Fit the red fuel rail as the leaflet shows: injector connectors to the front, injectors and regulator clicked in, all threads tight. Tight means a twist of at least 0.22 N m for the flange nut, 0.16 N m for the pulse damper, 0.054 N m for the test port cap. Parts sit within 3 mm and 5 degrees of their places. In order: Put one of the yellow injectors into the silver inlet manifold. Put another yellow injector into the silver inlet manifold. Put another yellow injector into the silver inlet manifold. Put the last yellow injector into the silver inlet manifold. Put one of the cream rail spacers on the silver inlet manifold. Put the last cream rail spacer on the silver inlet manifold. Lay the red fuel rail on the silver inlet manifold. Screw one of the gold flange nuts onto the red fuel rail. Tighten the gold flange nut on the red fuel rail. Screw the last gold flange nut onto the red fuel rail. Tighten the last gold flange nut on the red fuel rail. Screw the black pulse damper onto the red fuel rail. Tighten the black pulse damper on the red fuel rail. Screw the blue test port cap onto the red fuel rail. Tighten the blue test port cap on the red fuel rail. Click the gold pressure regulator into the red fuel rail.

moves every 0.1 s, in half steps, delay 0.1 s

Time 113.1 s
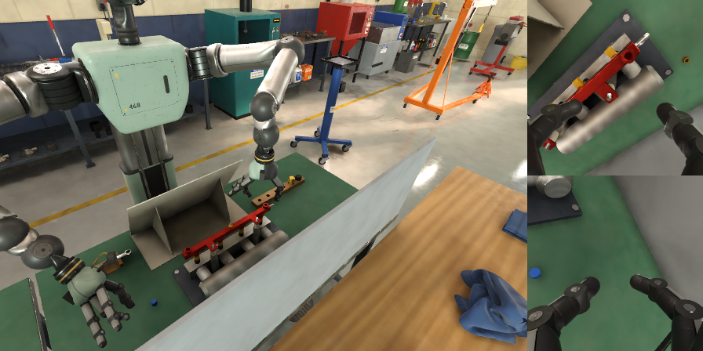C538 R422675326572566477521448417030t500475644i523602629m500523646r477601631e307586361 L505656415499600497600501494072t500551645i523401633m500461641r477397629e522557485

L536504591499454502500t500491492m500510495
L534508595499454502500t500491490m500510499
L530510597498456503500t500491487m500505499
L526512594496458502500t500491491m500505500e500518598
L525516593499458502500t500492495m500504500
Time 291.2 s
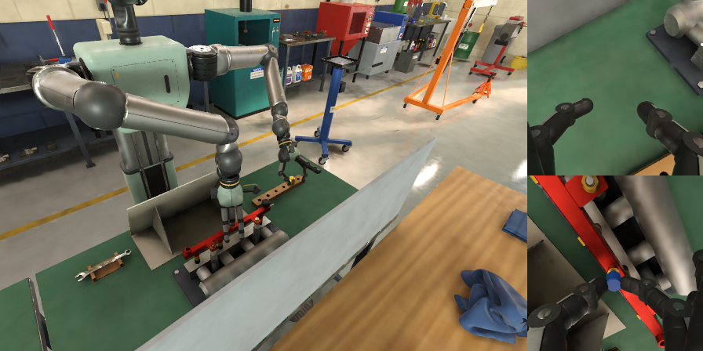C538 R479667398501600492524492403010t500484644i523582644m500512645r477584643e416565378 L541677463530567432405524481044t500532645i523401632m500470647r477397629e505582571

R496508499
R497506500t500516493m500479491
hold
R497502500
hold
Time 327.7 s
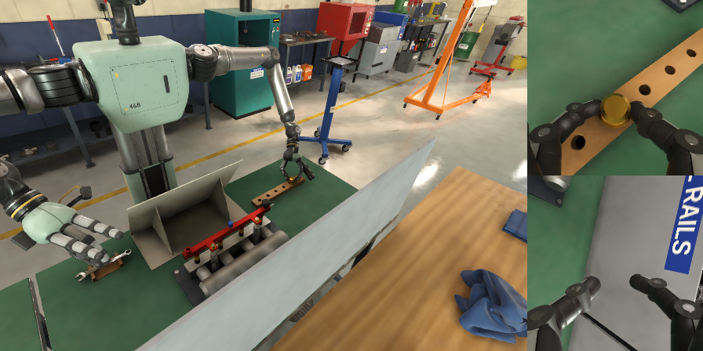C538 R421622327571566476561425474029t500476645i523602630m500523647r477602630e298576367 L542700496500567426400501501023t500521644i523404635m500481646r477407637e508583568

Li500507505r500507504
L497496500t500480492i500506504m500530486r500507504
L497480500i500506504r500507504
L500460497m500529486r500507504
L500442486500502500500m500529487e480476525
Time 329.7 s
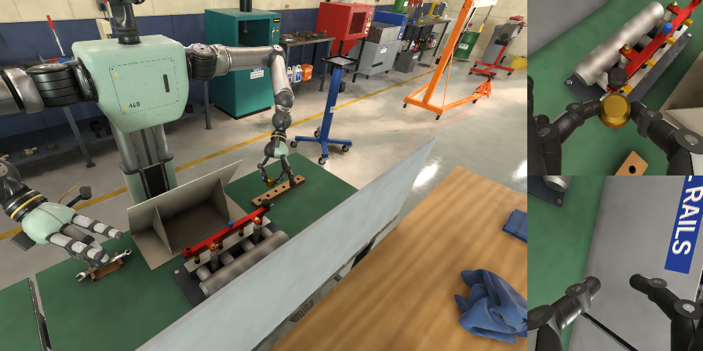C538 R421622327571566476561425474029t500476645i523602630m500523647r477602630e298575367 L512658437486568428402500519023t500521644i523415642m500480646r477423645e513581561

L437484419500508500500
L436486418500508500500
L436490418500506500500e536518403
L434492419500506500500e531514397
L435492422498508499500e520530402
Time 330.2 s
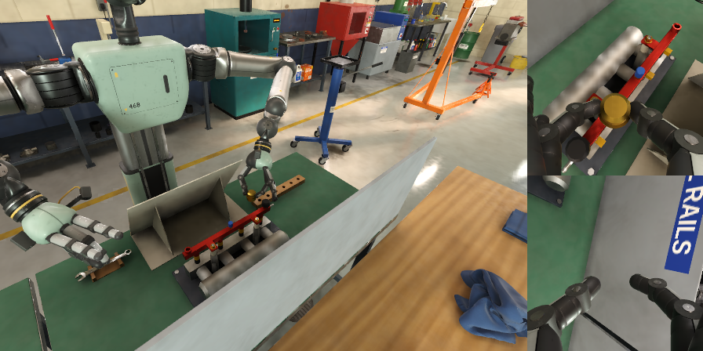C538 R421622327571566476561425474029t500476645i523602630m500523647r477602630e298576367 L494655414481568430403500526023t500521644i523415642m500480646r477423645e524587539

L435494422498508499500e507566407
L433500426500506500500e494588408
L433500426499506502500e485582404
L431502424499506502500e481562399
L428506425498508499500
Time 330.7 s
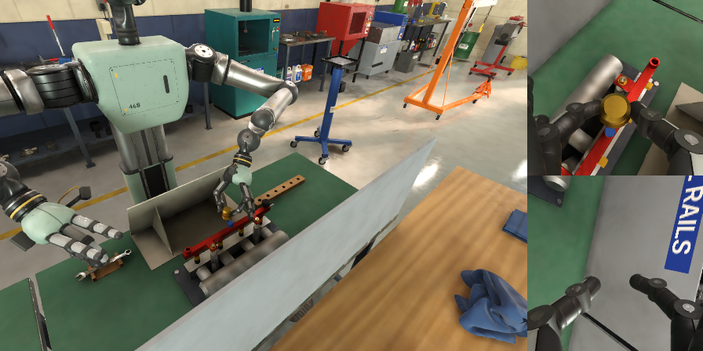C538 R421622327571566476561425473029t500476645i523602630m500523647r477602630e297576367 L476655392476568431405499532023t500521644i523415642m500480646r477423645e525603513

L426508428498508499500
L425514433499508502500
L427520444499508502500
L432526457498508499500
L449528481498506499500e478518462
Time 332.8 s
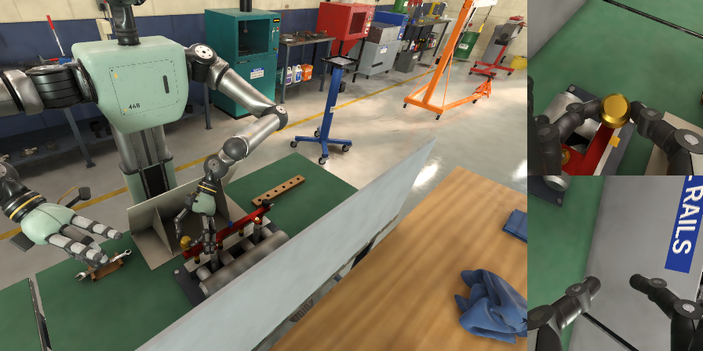C538 R421622327571566476561425473029t500476645i523602630m500523647r477602630e297576367 L450665372469567432409501542023t500521644i523415643m500480646r477423645e514617484

L500506503
L499504502
L499504502
L500502503
L499500504
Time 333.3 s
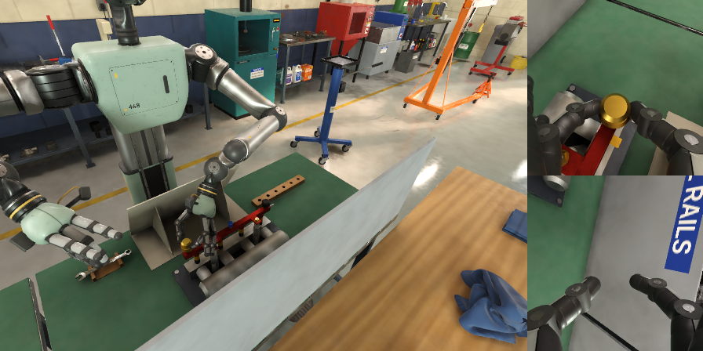C538 R421622327571566476561425473029t500476645i523602630m500523647r477602630e297576367 L450667372469566432409501542023t500521644i523415643m500480646r477423645e514619485

hold
hold
L500504503
L500510503497500500500
L499512502
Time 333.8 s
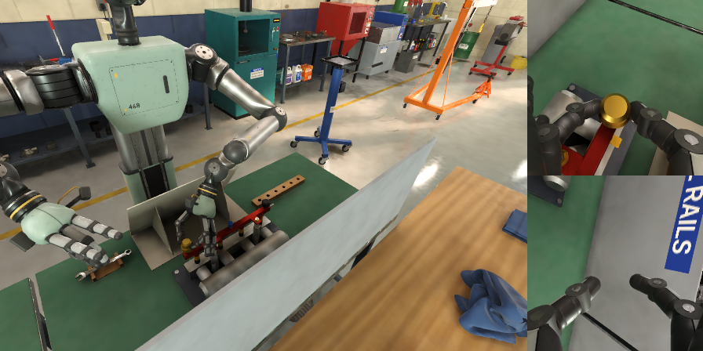C538 R421622327571566476561425473029t500476645i523602630m500523647r477602630e297576367 L450668372469566432409501542023t500521644i523415643m500480646r477423645e514619485

L499512502
L498516499
L498520499
L498520499
L498520499
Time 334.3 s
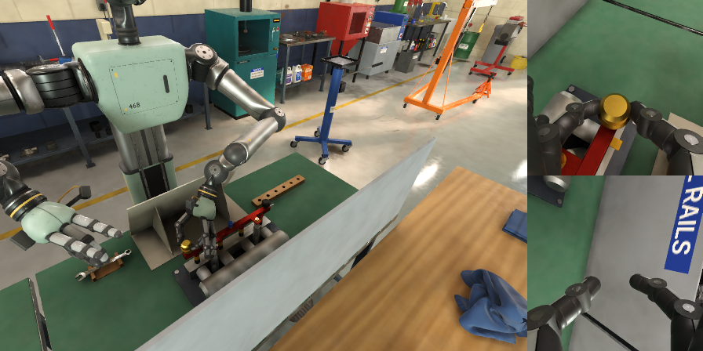C538 R421622327571566476561425474029t500476645i523602630m500523647r477602630e298576367 L449669372469565430409502542023t500521644i523415643m500480646r477423645e513621486

Lt500481493m500529487
hold
L499512502t500480492m500530486
L500504503
L499498504m500531486
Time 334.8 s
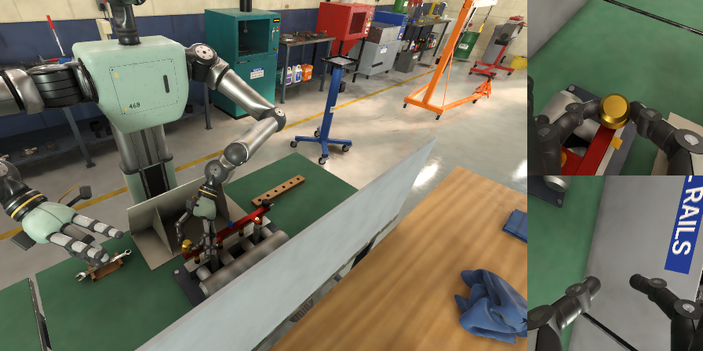C538 R421622327571566476561425474029t500476645i523602630m500523647r477602630e298576367 L450669372469565430409502542023t500521644i523415643m500480646r477423645e513621486

L501494506e505488496
L501492506m500531485e505488496
Le501494498
L501492506
hold
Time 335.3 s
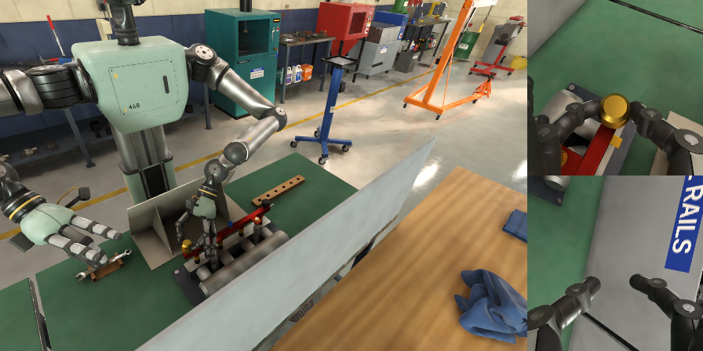C538 R421622326571566476561425473029t500476645i523602630m500523647r477602630e297576368 L450669372469566431409502542023t500521644i523415643m500480646r477423645e514619485

hold
L499496504t500489496m500516494
L499498504t500499500m500501500
Lt500501500m500499500
L500498503t500501500
Lt500501500
L500496503t500501500i500499499m500500499r500498499
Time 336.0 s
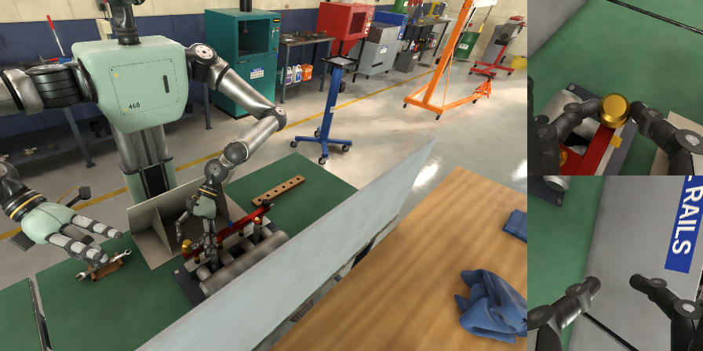C538 R421622327571566476561425473029t500476645i523602630m500523647r477602630e297576368 L450669372469565431409502542028t500523645i523415643m500478647r477423645e514619486

L500474503t500505500i500498499m500496500r500497499
L500452503t500509500i500490493m500492500r500486493
L499442504t500507500i500487491r500483491
L499442504t500504500m500496500r500484490
L500442503i500492493r500490492
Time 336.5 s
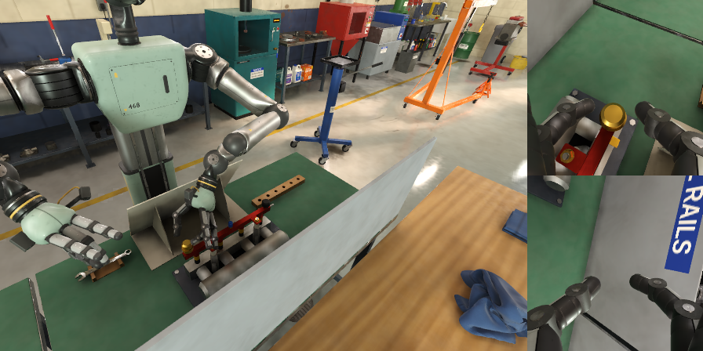C538 R421622327571566476561425473029t500476645i523602630m500523647r477602630e297576367 L449659372469565431409502542042t500530645i523406637m500471646r477407637e515616484

L500444503i500496497e495492482
L499442502i500496497r500496497e477532484
L499446504i500493494e461554480
L502466504i500496496e470542486
Li500498498r500496496e489514495
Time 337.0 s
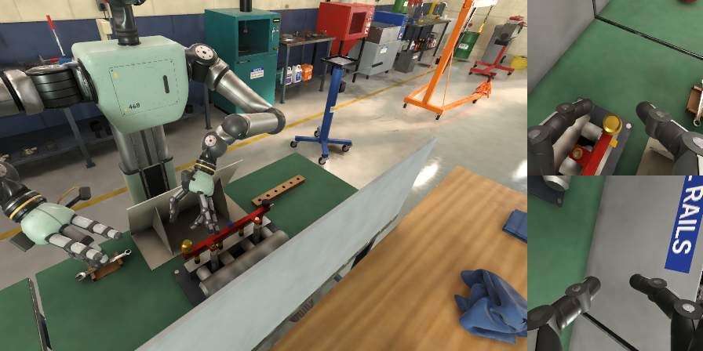C538 R421622327571566476561425473029t500476645i523602630m500523647r477602630e297576367 L450644372469565431409501542043t500531645i523399630m500470646r477402633e512619481

Li500499499r500496496
hold
Lr500498498
hold
hold
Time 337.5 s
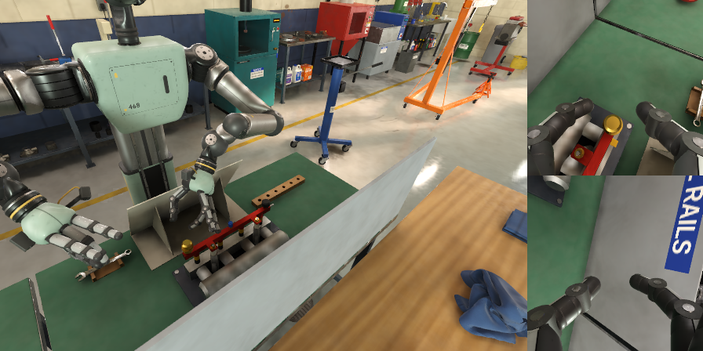C538 R421622327571566476561425473029t500476645i523602630m500523647r477602630e297576367 L450644372469565431409502542043t500531645i523397629m500470646r477402633e510621480

Lr500495495
hold
hold
hold
hold
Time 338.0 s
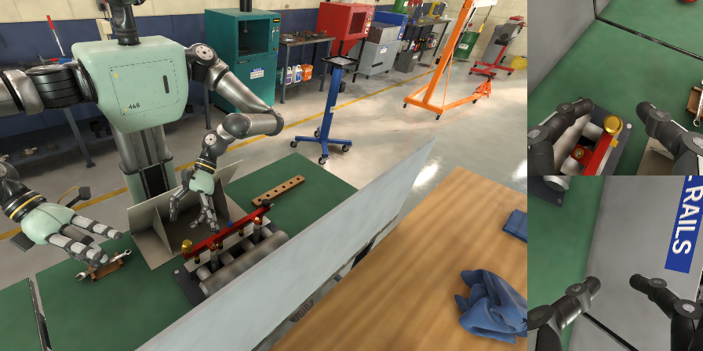C538 R421622327571566476561425473029t500476645i523602630m500523647r477602630e297576367 L450644372469565431409502542043t500531645i523397629m500470646r477403634e510621480

done
